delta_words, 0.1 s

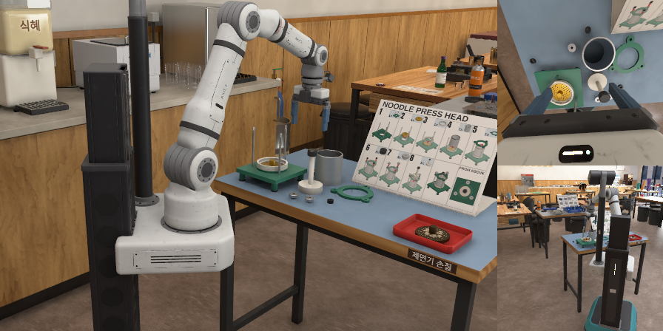R 210 455 1805, -1 100 0, 74 0 -67, 110. Base. Camera 656, 1 32 95, 100 -3 0

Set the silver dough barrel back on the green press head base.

R right 40 down 33 away 1 tipaway 0 B500500500
